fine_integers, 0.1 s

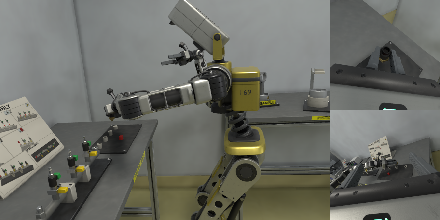R 351 -305 348, 77 63 -7, 58 -74 -34, 110. L 606 -46 105, 63 -60 -50, -69 -72 0, 25. Base. Camera -28 1153 472, 26 -93 -27, -96 -25 -7
35146,-30509,34807,-18772,-3188,-15409,11000,60586,-4649,10454,22604,-9121,13135,2471,0,0,0

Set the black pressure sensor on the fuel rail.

35140,-30506,34815,-18779,-3182,-15412,11000,59168,681,11303,23123,-7829,14000,0,22,-1,-7
